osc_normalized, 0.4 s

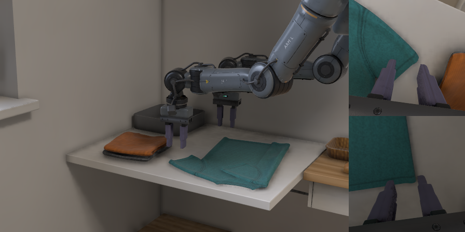R 550 -200 72, 0 0 -100, 97 23 0, 36. L 562 114 73, 0 0 -100, 98 22 0, 36. Base. Camera -348 1490 603, 54 -80 -26, -83 -56 1

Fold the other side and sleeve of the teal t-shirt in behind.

[-0.011, -0.018, -0.203, 0.000, 0.000, 0.000, 0.23, -0.012, -0.031, -0.202, 0.000, 0.000, 0.000, 0.21, 0.000, 0.000, 0.000]
